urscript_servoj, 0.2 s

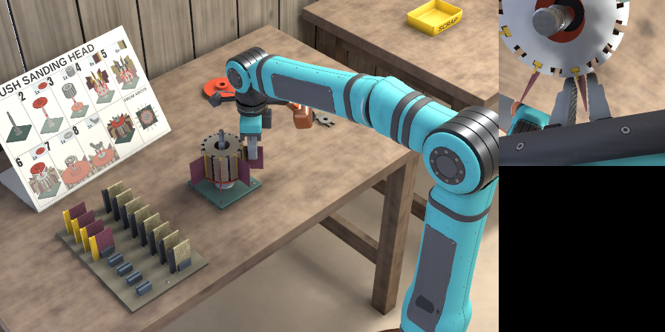R joints -6 -6 111 0 75 136, 583 55 911, -1 0 -100, 77 -64 0, 14. Camera -522 830 2025, 62 -43 -65, -59 -81 -3
servoj([-0.1057, -0.1036, 1.9393, -0.0027, 1.3107, 2.3656])
rq_move(222)

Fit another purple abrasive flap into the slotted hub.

servoj([-0.1082, -0.1106, 1.8964, -0.0026, 1.3605, 2.3681])
